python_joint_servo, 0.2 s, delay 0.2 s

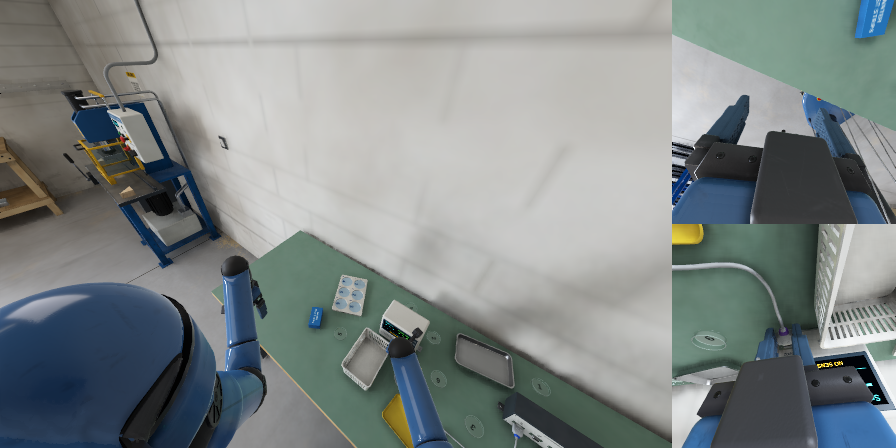R joints -28 14 66 -16 -63 -134, 539 -32 865, 37 -9 -92, 22 98 0, 24. L joints 44 13 100 0 -113 -44, 386 512 1032, 0 0 -100, 0 -100 0, 94. Torso joints 845. Base. Camera 108 37 1784, 71 34 -62, 43 -90 0
right.servo_j([-0.495, 0.239, 1.148, -0.286, -1.102, -2.335])
right.gripper.move(0.024)
left.servo_j([0.769, 0.231, 1.745, 0.000, -1.976, -0.769])
left.gripper.move(0.094)
torso.move(0.845)
base.move(0.000, 0.000, 0.000)

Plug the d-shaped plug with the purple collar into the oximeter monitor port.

right.servo_j([-0.480, 0.263, 1.110, -0.283, -1.085, -2.346])
right.gripper.move(0.001)
left.servo_j([0.766, 0.232, 1.742, -0.001, -1.975, -0.767])
